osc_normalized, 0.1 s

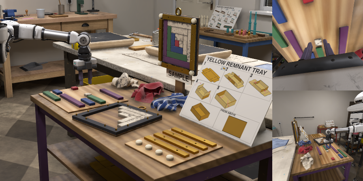R 734 142 77, 0 -1 -100, 100 1 0, 38. Base. Camera -234 -1726 642, 54 79 -28, 83 -57 0

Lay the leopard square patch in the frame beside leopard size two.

[0.000, 0.041, -0.022, 0.000, 0.000, 0.000, 0.32, 0.000, 0.000, 0.000]
